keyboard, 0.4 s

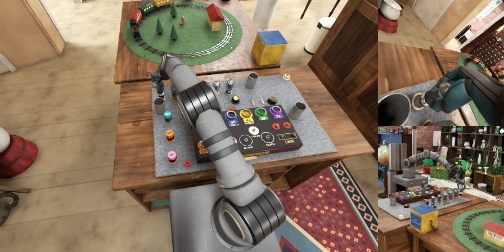R -141 621 636, 0 100 0, -62 0 79, 28, tips 12 18 104, 18 59 105, 3 59 105. Base. Head -9 56. Camera 725, 0 83 56, 100 0 0

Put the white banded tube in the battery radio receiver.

> d32 r71 s17 x15 thumb 1 3 -1 index 0 -2 -1 middle 0 -2 0
